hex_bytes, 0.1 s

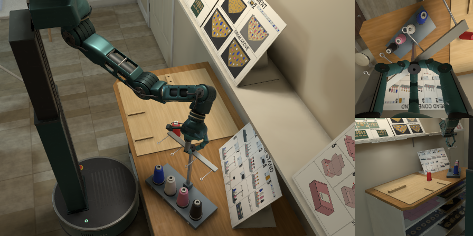R 100 1116 864, 1 100 0, 47 0 89, 24, tips 0 -19 152, 18 10 152, -18 10 152. Base. Camera 1440, 3 74 67, 100 -4 0

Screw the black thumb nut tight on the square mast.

800800800800800800D878007D980D83381A80D7CD81A80D800800800
